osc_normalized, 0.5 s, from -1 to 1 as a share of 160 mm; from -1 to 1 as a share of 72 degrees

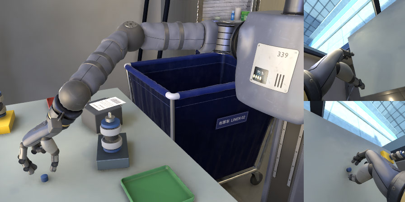R 717 -201 41, 0 -1 -100, 86 -51 0, 37, tips 15 21 124, 24 73 125, 6 73 125, -10 40 66, -21 39 60. L 466 363 229, 0 0 -100, -100 0 0, 96, tips 15 12 123, 21 -106 124, 4 -106 125, -13 -107 122, -28 -104 102. Base. Camera 764 430 465, -48 -79 -39, -85 52 -1

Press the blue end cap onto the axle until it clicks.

[0.002, 0.002, -0.140, 0.000, 0.000, 0.000, 0.41, 0.005, 0.049, -0.007, -0.001, -0.026, -0.008, 0.000, -0.026, -0.008, 0.000, 0.000, -0.008, -0.002, 0.000, -0.008, 0.000, 0.000, 0.000, 0.000, 0.000, 0.000, -1.00, 0.000, 0.000, 0.000, 0.000, 0.000, 0.000, 0.000, 0.000, 0.000, 0.000, 0.000, 0.000, 0.000, 0.000, 0.000, 0.000, 0.000, 0.000]
